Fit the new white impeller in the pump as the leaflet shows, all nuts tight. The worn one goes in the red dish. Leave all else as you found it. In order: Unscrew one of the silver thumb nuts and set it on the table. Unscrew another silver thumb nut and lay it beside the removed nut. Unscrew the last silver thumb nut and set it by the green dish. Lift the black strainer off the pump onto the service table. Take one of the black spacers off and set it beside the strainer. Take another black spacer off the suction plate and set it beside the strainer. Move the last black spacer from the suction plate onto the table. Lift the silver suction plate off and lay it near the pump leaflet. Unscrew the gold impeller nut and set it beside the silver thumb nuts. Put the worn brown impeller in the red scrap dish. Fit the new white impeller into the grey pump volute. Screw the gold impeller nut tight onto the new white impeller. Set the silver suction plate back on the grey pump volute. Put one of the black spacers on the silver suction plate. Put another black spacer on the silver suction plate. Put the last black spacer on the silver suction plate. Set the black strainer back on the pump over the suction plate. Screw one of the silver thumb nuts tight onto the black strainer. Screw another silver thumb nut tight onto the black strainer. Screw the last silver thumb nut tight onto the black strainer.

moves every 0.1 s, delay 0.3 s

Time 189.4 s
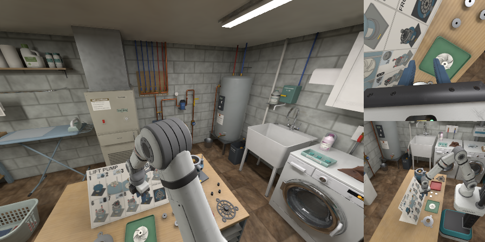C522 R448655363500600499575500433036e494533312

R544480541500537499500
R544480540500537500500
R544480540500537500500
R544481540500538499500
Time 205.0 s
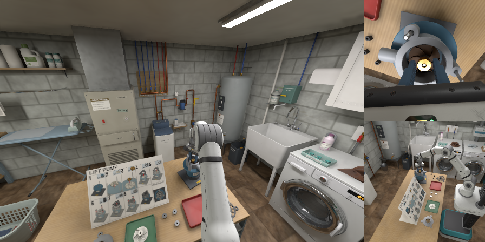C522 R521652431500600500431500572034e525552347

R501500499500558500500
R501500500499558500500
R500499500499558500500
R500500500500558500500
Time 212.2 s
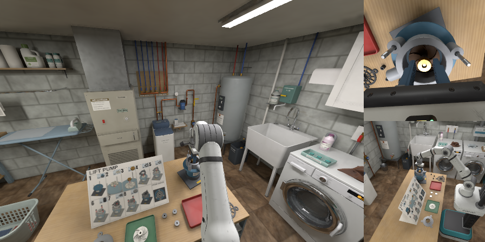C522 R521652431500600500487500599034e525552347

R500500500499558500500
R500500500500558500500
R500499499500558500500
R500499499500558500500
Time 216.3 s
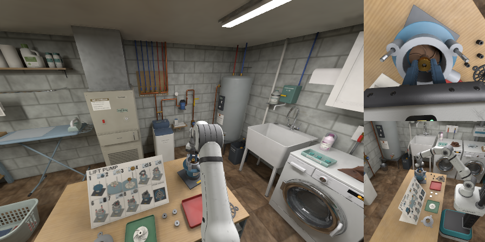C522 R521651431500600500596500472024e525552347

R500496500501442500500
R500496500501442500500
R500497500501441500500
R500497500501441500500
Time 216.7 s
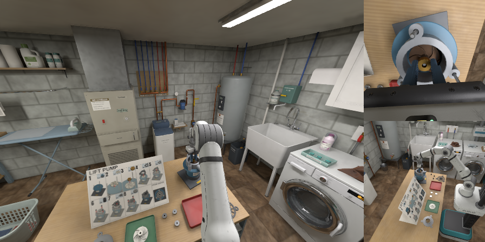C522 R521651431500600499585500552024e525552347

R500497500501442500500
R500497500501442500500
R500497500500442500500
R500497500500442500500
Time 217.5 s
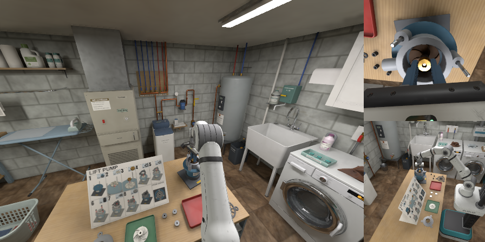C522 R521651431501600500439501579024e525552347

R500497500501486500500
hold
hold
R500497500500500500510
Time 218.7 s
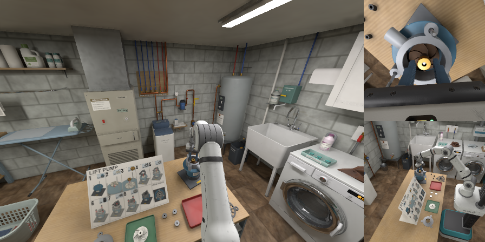C522 R521650431500600500403500524034e525552347

R501500500500558500500
R501500500500558500500
R500500499500559500500
R500500499499559500500
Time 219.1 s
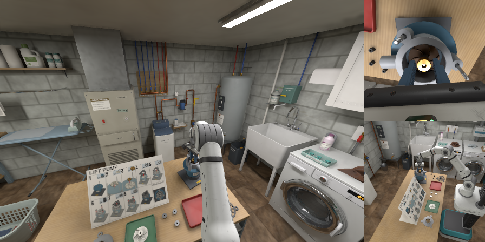C522 R521651431500600500448500586034e525552347

R500499500499558500500
R500499500500558500500
R500500500500558500500
R500500500500559500500
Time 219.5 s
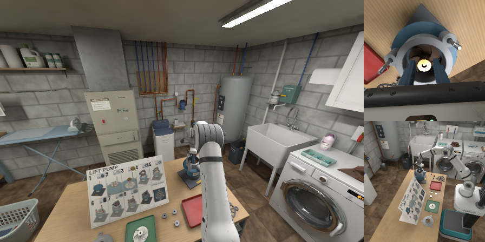C522 R521651431500600500529500596034e525552347

R500500500500559500500
R500499500500555501466
R500499499500535501500
hold
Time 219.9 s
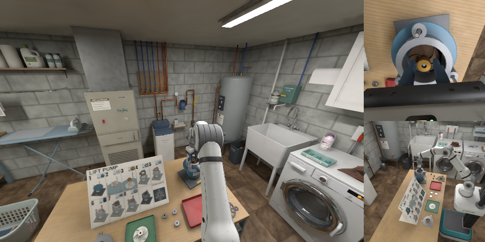C522 R521652431501600500591499542034e525552347

R500500500500502500500
hold
hold
R500500500500496500500
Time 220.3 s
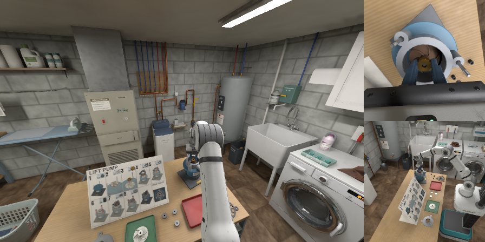C522 R521651431500600500600500501026e525552347

R500499500500476500500
R500498500500455500500
R500497500500444499500
R500496500500442499500
R500496500501442500500
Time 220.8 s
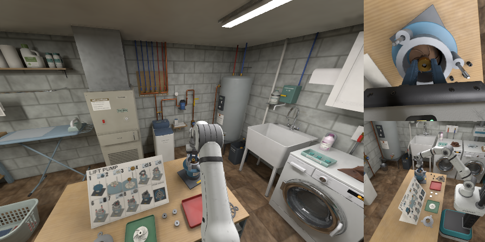C522 R521651431500600500599500514025e525552347

R500496500501442500500
R500496500501442500500
R500496500501441500500
R500496500501441500500
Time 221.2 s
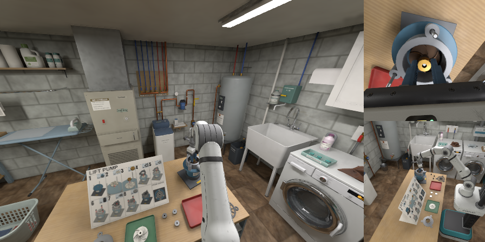C522 R521651431500600500557500582025e525552347

R500496500501441500500
R500496500501442500500
R500497500501442500500
R500501500500442500500
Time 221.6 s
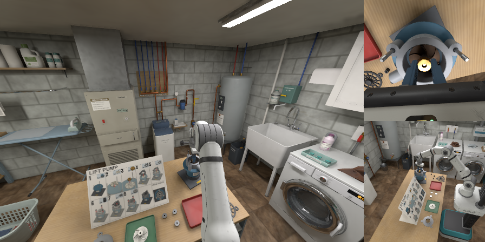C522 R521651431500600500477500597025e525552347

R500501500500445500500
R501500500500465500500
R501500500500486500500
hold
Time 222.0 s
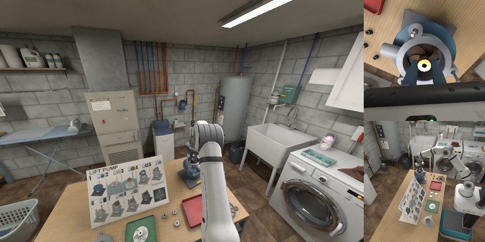C522 R521650431500600500412500548025e525551347

R500500500
R500498500
R500486500
R500472500
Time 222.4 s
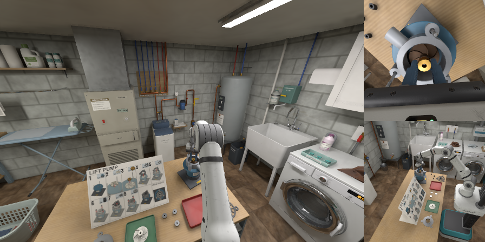C522 R521650431500600500402500518025e525552347

R500460499
R498458496500501500500
R493469486500504500500
R487483473500508500500
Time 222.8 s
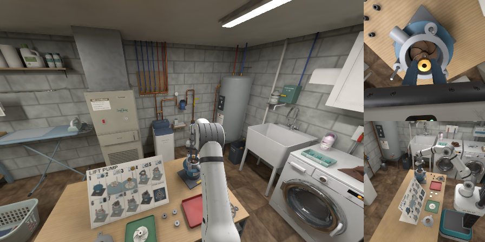C522 R521643431500600500402500519025e525550345

R480493458500513500500
R474498447499516500500
R472502442499518500500
R472505442499519500500
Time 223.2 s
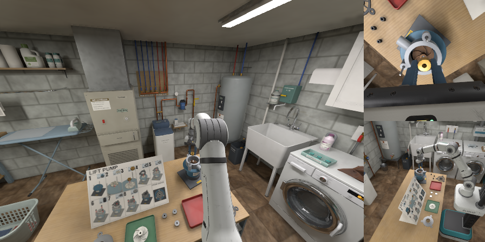C522 R518632424500600501404500527025e524542337

R473513444499519500500
R473522446500519500500
R475530449500518500500
R477535451499518501500
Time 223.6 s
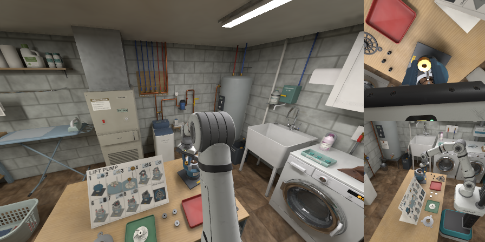C522 R506633400500600500414500551025e520531321

R477537453499518501500
R477538454500518500500
R477538453500518500500
R477538452500519500500
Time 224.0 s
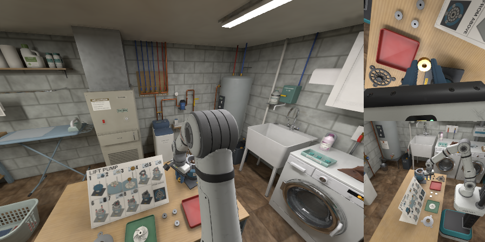C522 R496647379500600500430500572025e517527311

R478537453499519501500
R478538455499518501500
R481542461500518500500
R485545469500518500500
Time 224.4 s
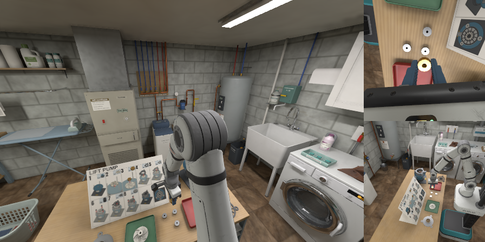C522 R487663359501600501452500587025e511527310

R492541483500514500500
R498534494500510500500
R500525500500505501500
R500517501
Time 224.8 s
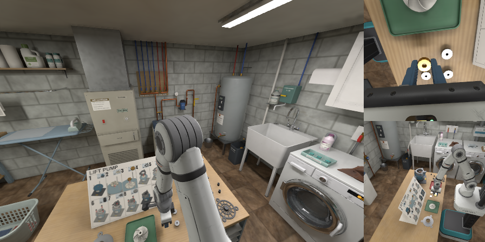C522 R480680344501600500475500597025e499533316

R500508500
hold
hold
R500501500
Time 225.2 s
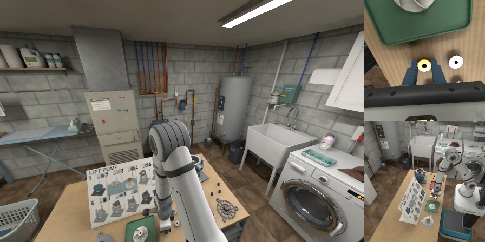C522 R480690344500600500481500598025e493540325

R500499500500500500510
R500499500500500500509
hold
hold
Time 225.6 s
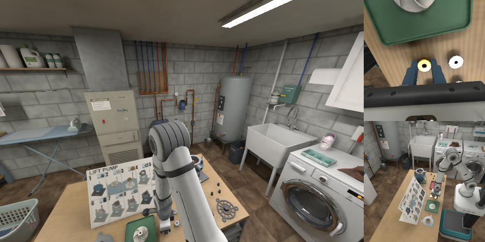C522 R479690343500600500481500598025e493540325

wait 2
R500487500
R501473501
R504461507500503500500
R508457515500507500500
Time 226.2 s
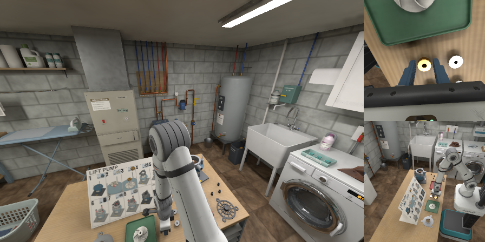C522 R480689343500600500481500598034e493540325

R513458529500512500500
R519461538499516500500
R522464544499518500500
R522465545500519499500
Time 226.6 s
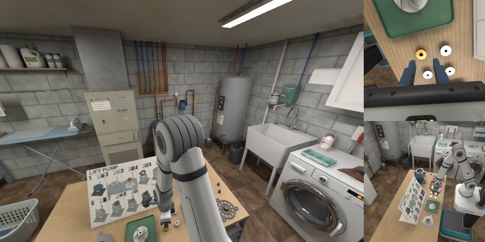C522 R481675347500600501486499599034e502531314

R522465545500519499500
R522464545500519500500
R522464546500519500500
R522465546501519500500
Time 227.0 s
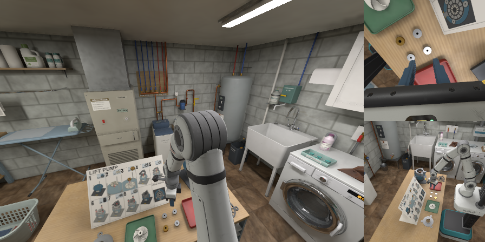C522 R489660364500600500511500599034e511527311

R522467546501519499500
R523469547500519499500
R524476550500519500500
R526484553500519500500
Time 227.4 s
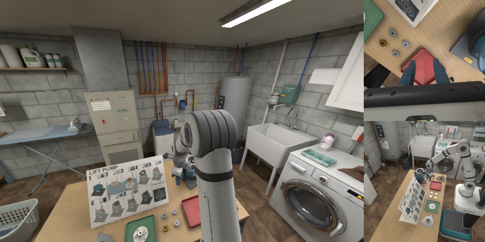C522 R498644383500600500538500593034e517527312

R527493554500519500500
R527498555500519500500
R525500552501518500500
R523500547501516500500
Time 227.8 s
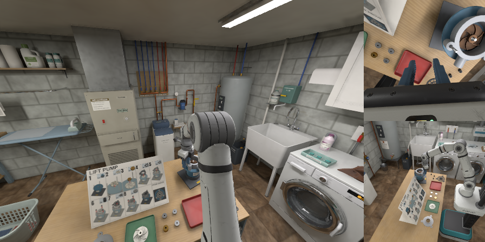C522 R508634404500600500562500579034e520532322

R517502534501512499500
R511504522500508499500
R504502510501504500500
hold
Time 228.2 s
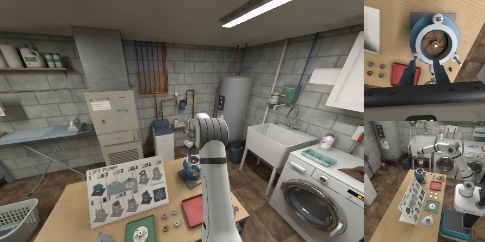C522 R518633425500600500580501560034e524543338

hold
R500500499500500500500
R500502500
R500510500
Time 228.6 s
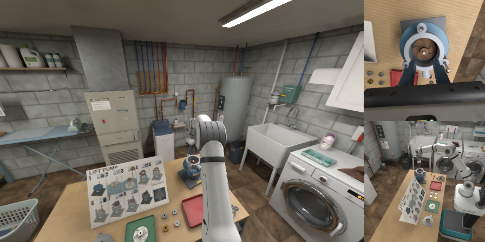C522 R521634431500600500584500554034e525547342

R500518499
R500524500
R500526500
R500527500
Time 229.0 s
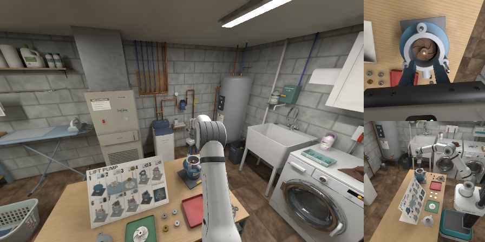C522 R521636431500600500584500554034e525547343

R500527499
R500524500
R500520500
R500512500
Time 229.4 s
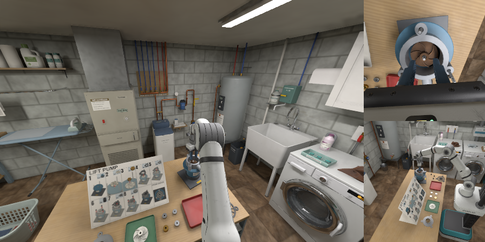C522 R521647431500600500584500554034e525550346

R500504499
hold
R500499500500500500466
hold
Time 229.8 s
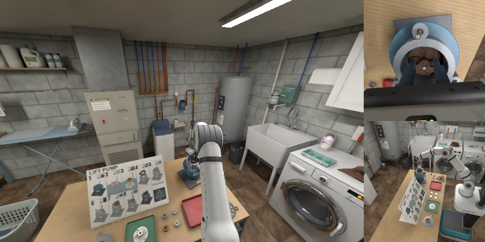C522 R521655431500600500584500554034e525553348

hold
hold
hold
hold
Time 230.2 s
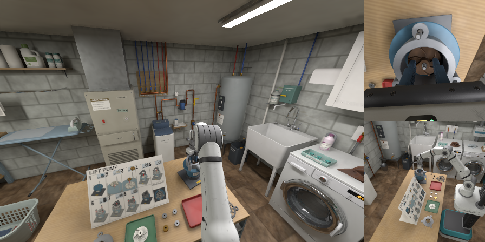C522 R521655431500600500584500554029e525553348

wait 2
R500486500
R500470500
R500456499
R500451498
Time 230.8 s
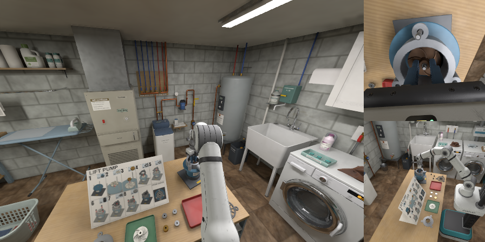C522 R521655431500600500584500554021e525553348

R500454496
R501464489500501500500
R501479472500502500500
R502491454499504500500
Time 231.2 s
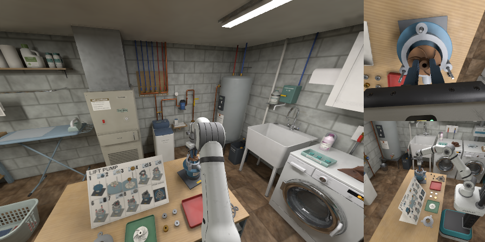C522 R521639431500600500584500554021e525548344

R503498441499505500500
R503500436500505500500
R503502434500505500500
R503505433499505500500
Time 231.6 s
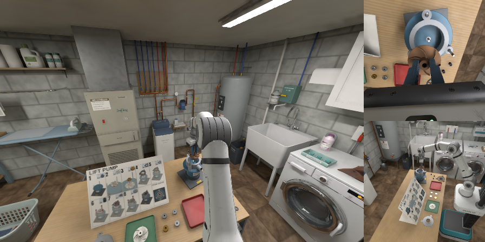C522 R522629420500600500586500551021e525538332

R503513435499505500500
R503522438499505500500
R503530442499505500500
R502535445499505500500
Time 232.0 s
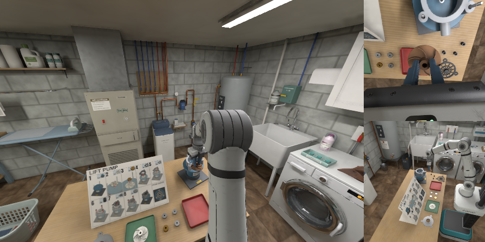C522 R523630393500600501589500545021e526527312

R502542453500505500500
R502546462500505500500
R501541477499504500500
R501532491499503500500
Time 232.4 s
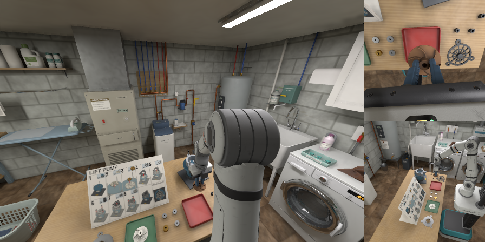C522 R525642369500600500592500538021e526522298

R500518498
R500506500
hold
hold
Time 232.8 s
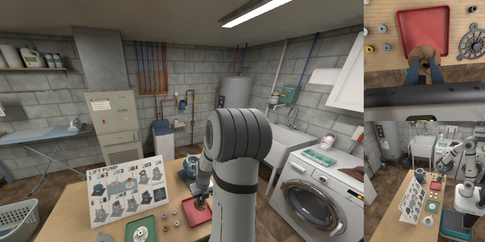C522 R525659358500600500595500533021e526524304

R499511508
R497524515
R495538521
R495546522501500499500
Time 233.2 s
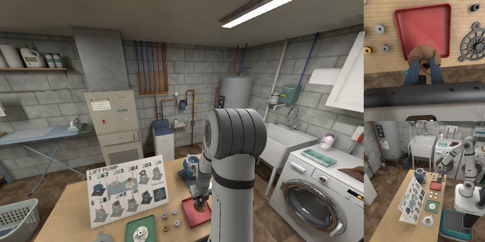C522 R525660358500600500595500532021e526524306

R497543515
R499535506
R500524500
R500515499
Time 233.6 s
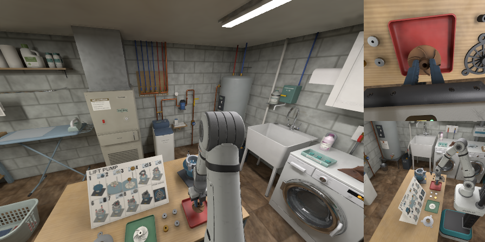C522 R524675365500600499595500532021e525533323

R500507500
hold
hold
R500500500
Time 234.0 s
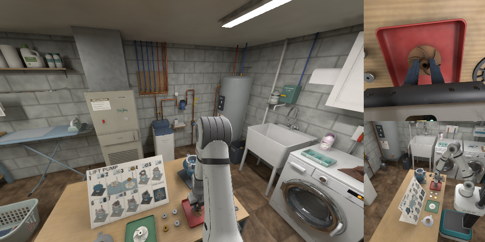C522 R523686367501600500595499532021e525540334

R500499500500500500510
hold
hold
hold
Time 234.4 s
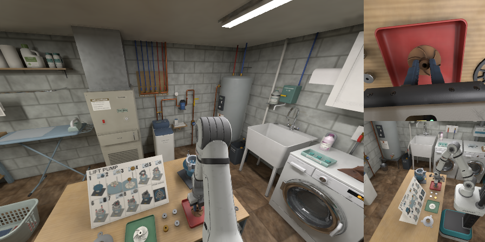C522 R523686367500600500595499532021e525540334

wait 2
R500488499
R499475499
R494466497
R486466494500500500507
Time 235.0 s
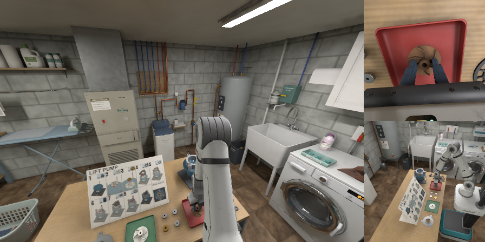C522 R523686367500600500595499532031e525540334

R471476489
R457488483
R448496479
R445499478
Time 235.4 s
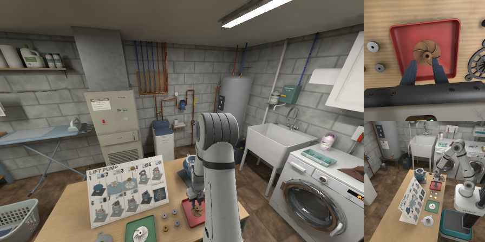C522 R520674366501600501595499532031e523532323

R444500478
R444501477499500501500
R443501477
R443501477
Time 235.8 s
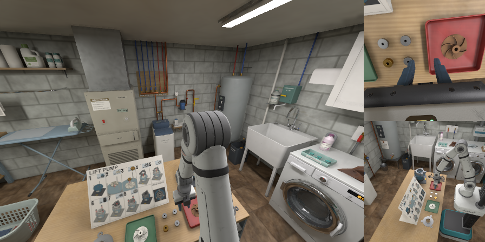C522 R501670358501600501595499532038e514529316

R443500478
R444500478
R445501478
R448501479
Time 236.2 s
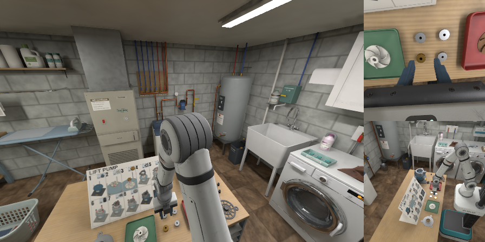C522 R478671348501600500595499532038e502530311

R458501484
R470500489
R484500494
hold
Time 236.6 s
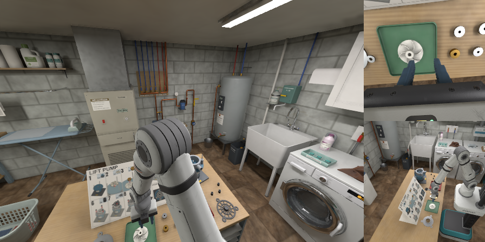C522 R455671338501600500595499532038e491532307

hold
hold
hold
hold
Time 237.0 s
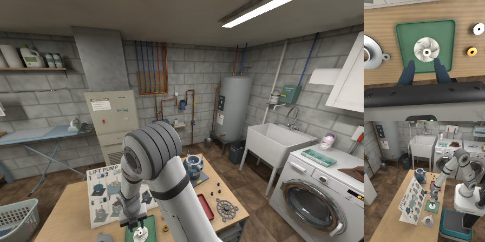C522 R447671335501600500595499532038e486533305

R500501500
hold
hold
hold
R503508503
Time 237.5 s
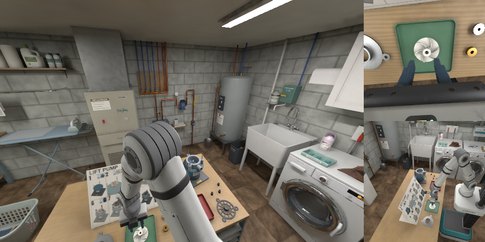C522 R447671335500600500595500532038e486533305

R505518506
R504526505
R501527502
R500526500
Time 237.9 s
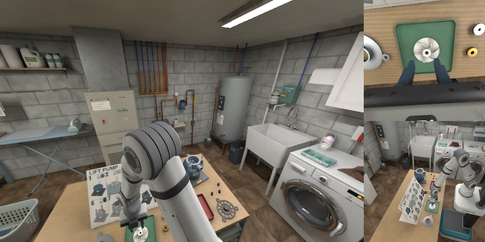C522 R448672336500600500595500532038e486534306

R500522500
R500513500
hold
R500500499
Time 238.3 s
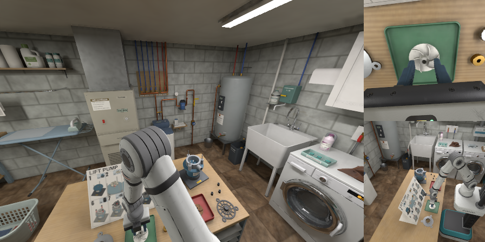C522 R449683337500600500595500532038e479540312

R500500500500500500462
hold
hold
hold
